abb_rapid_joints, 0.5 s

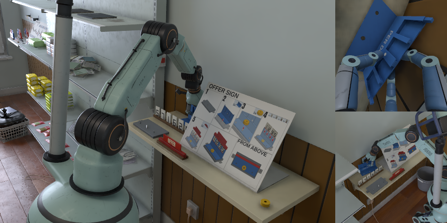R joints -22 37 85 -5 24 33, 613 259 930, 41 18 -90, 91 -16 38, 36, tips 0 -26 147, 22 13 146, -22 13 146. Torso joints 263. Base. Camera -404 -780 1527, 57 72 -38, 79 -61 3
MoveAbsJ [-22.2,36.8,84.9,-5.1,24.1,32.6], vmax, fine, tool0;
g_MoveTo 35.6;
Set_thumb [0.0,-25.6,146.7];
Set_index [22.3,13.3,146.3];
Set_middle [-22.4,12.8,146.4];
Set_torso [263.5];
Set_base [0.0,0.0,0.0];

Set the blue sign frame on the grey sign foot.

MoveAbsJ [-21.5,39.6,76.9,6.4,38.7,20.7], vmax, fine, tool0;
g_MoveTo 35.4;
Set_thumb [0.0,-25.8,146.7];
Set_index [22.0,13.4,146.4];
Set_middle [-22.4,12.5,146.3];
Set_base [-0.1,0.1,0.0];
